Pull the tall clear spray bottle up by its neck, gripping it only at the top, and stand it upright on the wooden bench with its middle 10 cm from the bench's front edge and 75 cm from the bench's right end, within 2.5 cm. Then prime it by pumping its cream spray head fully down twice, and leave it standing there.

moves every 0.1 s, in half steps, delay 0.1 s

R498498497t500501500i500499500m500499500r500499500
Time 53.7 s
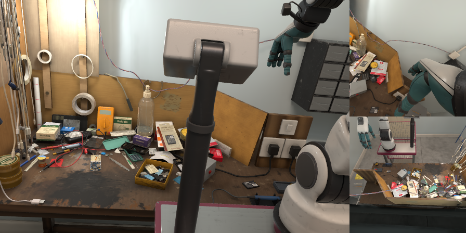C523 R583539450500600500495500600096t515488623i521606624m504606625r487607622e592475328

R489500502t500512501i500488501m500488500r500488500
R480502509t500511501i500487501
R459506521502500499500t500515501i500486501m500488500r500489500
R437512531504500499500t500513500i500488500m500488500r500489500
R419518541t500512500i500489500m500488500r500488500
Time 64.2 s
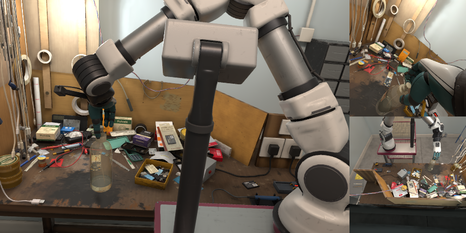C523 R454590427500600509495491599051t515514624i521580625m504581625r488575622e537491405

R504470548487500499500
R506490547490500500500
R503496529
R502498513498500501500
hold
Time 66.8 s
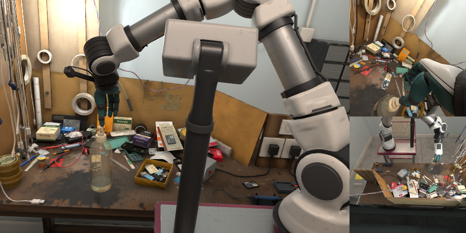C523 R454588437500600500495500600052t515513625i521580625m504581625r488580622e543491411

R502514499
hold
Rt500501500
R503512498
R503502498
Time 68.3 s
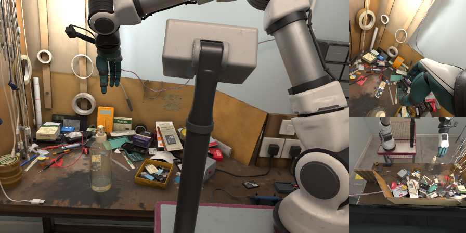C523 R454564443500600500495500600052t515514624i521580625m504581625r488580622e550485408

hold
hold
hold
hold
R502496499
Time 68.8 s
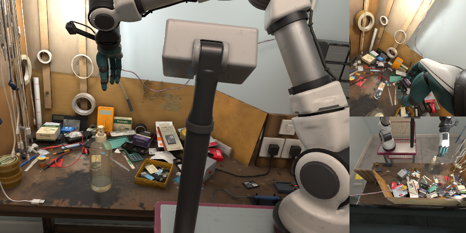C523 R454562444500600500495500600052t515514624i521580625m504581625r488580622e550485408

hold
hold
hold
hold
hold
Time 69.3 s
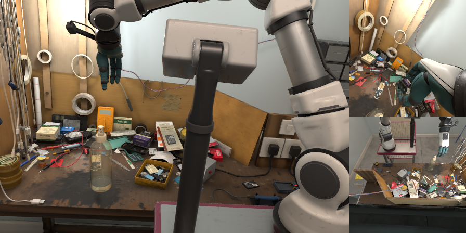C523 R454562444500600500495500600052t515514624i521580625m504581625r488580622e550485408

done
